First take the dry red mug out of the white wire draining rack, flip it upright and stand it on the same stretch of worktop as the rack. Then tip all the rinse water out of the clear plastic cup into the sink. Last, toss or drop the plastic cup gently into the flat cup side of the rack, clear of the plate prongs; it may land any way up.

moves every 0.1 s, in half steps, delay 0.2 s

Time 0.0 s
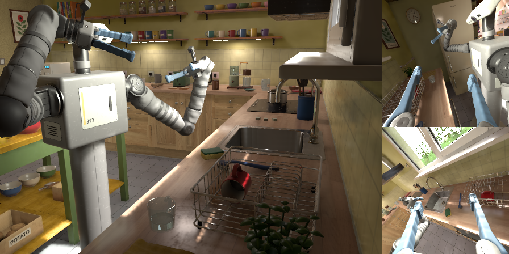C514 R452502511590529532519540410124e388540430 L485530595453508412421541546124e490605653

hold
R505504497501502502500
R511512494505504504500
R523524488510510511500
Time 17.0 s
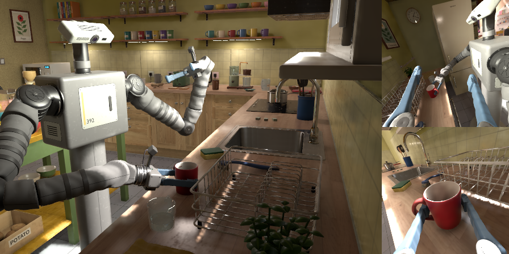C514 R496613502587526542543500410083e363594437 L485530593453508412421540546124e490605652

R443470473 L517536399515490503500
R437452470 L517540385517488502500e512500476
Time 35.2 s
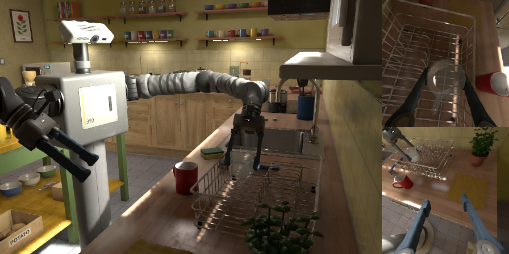C514 R438571424573568508510500401083e311545438 L538599483478583448408499539077e515541591

hold
hold
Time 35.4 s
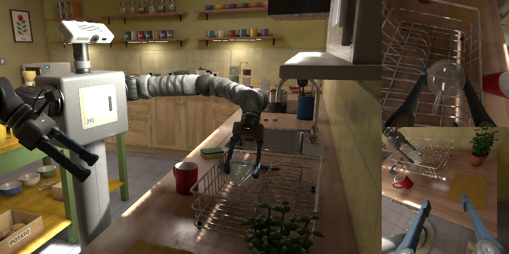C514 R438571424573568508510500401083e311545438 L538603483478583448408500539077e515543590

hold
L500500500500500500517
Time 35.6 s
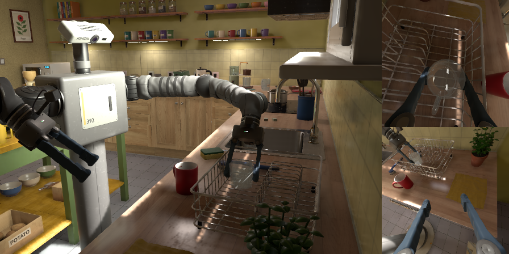C514 R438571424573568508510500401083e311545438 L538604483478583448408500539077e515543591

hold
hold
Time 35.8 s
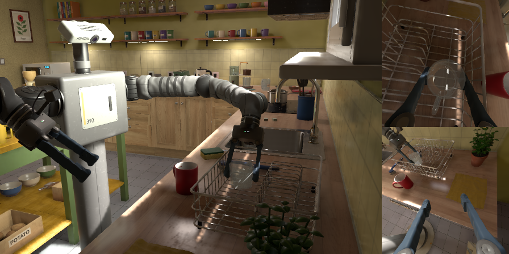C514 R438571424573568508510500401083e311545438 L538604483478583448408500539077e515543591

hold
hold
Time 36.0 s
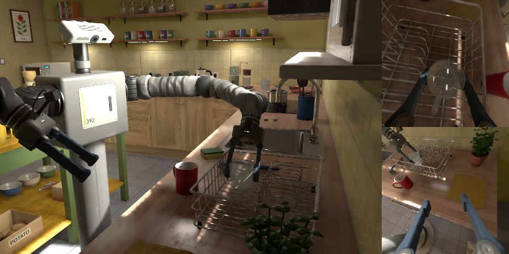C514 R438571424573568508510500401083e311545438 L538604483478583448408500539080e515543591

hold
L500498500
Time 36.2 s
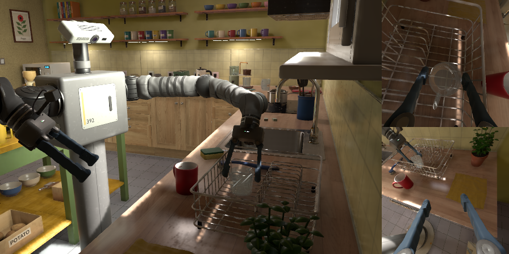C514 R438571424573568508510500401083e311545438 L538604483478583448408500539094e515543591

L501486502
L502470504
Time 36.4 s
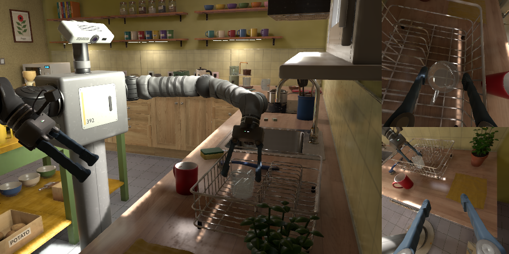C514 R438571424573568508510500401083e311545438 L538604483478583448408500539094e515543591

L504446507
L506426511
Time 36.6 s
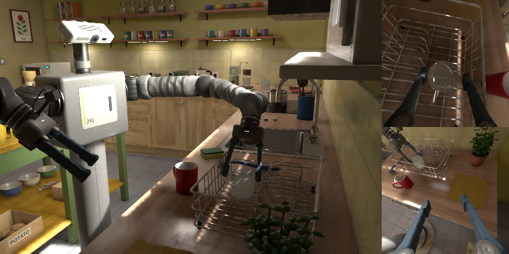C514 R438571424573568508510500401083e311545438 L538603483478583448408500539094e515542591

L506404517
L509390522
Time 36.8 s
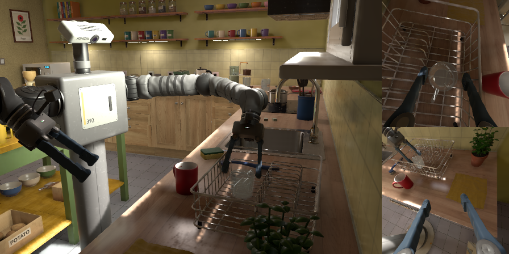C514 R438571424573568508510500401083e311545438 L539598484478583448408500539094e515539592

L511382526
L513384529
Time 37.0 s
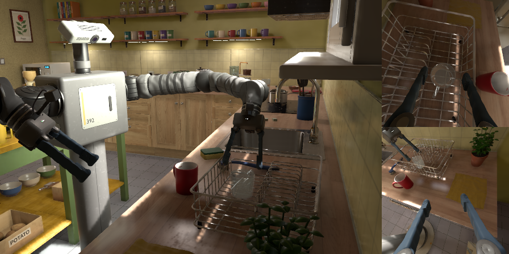C514 R438571424573568508510500401083e311545438 L539589485478583448408500539094e515534593

L513394529502502499500
L512408528
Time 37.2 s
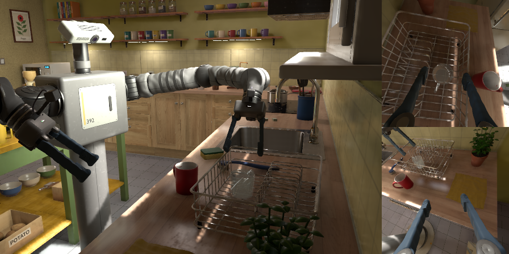C514 R438571424573568508510500401083e311545438 L540576488478583448408500539094e514529595

L509430522
L506450517
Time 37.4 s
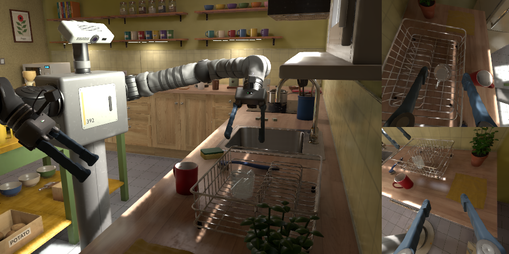C514 R438571424573568508510500401083e311545438 L542567491478583448408500539094e513524595

L506472511
L502488504
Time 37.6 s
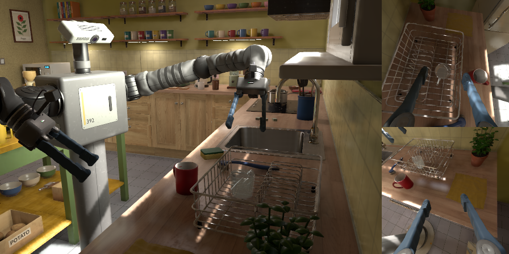C514 R438571424573568508510500401083e311545438 L542562493478583449408500539094e512522595

hold
hold
